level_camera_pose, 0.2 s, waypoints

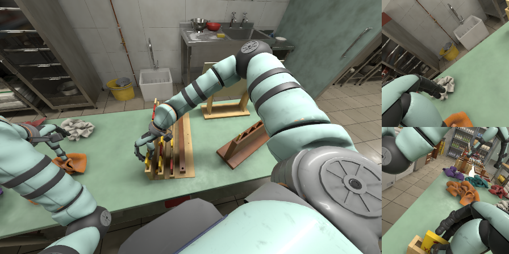R -153 463 225, 3 91 -40, -100 0 -8, 12, tips 13 27 105, 20 52 105, 5 52 105. L -390 369 217, 0 100 0, 48 0 -88, 81, tips 13 10 103, 18 -89 104, 3 -90 105. Base. Head -29 46. Camera 607, 3 77 64, 100 -4 0
R462616306503591460400500492012t500500500i500500500m500500500 L403592304500600500548500412081t500500500i500500500m500500500 B500500500 E500500

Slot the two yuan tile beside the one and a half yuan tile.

R462617306503591460400500492003t500504500i500495500m500495500 E502500
